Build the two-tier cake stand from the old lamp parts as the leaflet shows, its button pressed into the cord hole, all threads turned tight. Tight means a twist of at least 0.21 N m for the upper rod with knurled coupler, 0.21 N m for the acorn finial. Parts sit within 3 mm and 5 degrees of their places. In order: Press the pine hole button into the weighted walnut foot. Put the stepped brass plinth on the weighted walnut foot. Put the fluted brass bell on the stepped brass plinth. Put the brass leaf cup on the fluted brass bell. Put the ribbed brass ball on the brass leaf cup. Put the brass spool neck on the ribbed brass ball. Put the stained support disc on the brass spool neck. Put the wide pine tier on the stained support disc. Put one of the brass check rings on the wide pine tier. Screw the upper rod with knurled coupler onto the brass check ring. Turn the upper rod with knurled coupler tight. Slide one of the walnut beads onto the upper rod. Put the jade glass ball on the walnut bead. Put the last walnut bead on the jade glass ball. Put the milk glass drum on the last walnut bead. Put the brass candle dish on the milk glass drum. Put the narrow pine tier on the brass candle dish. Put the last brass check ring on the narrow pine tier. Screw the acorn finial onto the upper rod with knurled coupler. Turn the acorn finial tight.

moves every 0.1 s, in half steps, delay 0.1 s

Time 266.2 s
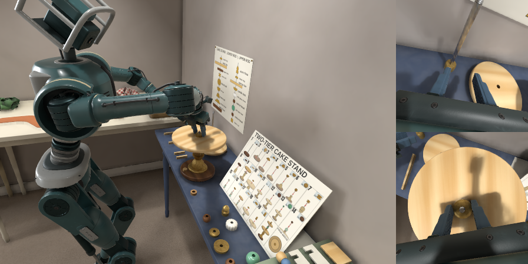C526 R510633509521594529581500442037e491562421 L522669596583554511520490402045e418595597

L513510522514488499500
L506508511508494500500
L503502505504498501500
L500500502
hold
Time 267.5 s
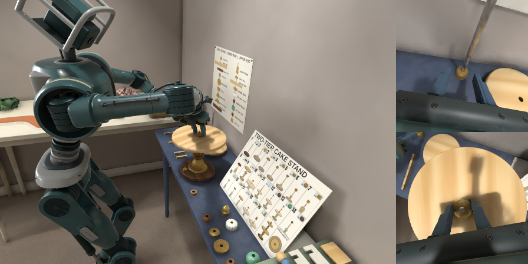C526 R510633509521594529581500442037e491562421 L525671600582553523527500404045e421596595

hold
R500504500498500502515 L508516500
L521532502
R500502500500500500500 L529540504
R500496500 L536536505
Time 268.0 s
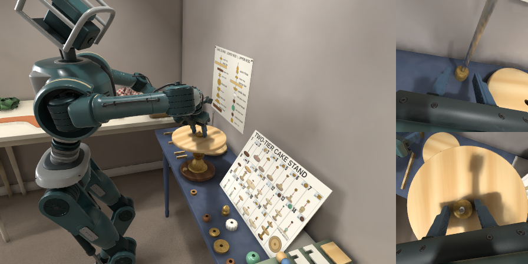C526 R510634509520594528581500442052e491562421 L529677600582553523527500404045e425601591

R500476498 L532528506
R500452498498500502474 L524516505
R497428495495500505500 L513510504
R494412491489502506500e491452504 L504512501500500500473
R490406490487502509500e487448509 L500508502500498500500
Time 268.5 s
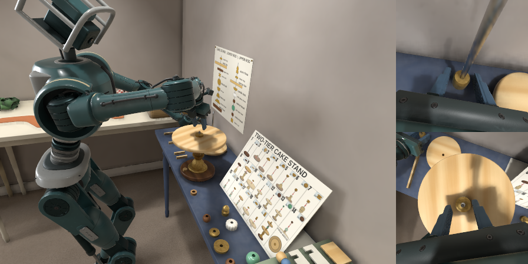C526 R509619508518595524581500441031e490555421 L534682601582553523527500404042e430607584

R487406488486500511500e486452513
R489408486484500511500e485456515
R491406485484500511500e484458520
R489406488484500511500e482460522
R491408487486500511500e480460524
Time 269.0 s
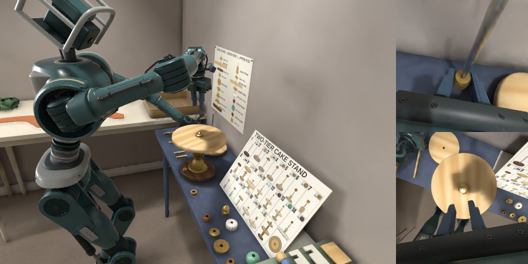C526 R506593504508599510580500440026e486542425 L534682602582553523527500404030e430607583

R491418487486502511500
R492428489487502509500
R495446493491500506500
R497466495495500503500
R499486496
